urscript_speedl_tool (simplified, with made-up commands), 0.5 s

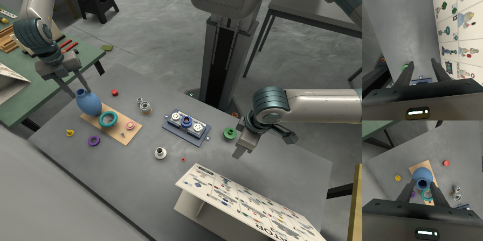R -433 547 475, 0 100 0, 88 0 47, 53. L 199 592 239, 0 100 0, -53 0 -85, 60. Base. Camera 713, -2 86 52, 100 2 0

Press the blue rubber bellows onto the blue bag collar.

right: speedl(in_tool([-0.001, -0.001, 0.002, 0.01, 0.01, 0.00]), a=5)
right: rq_move(229)
left: speedl(in_tool([0.000, 0.000, 0.000, 0.00, 0.00, 0.00]), a=5)
left: rq_move(135)
set_base([0.000, 0.000, 0.000])
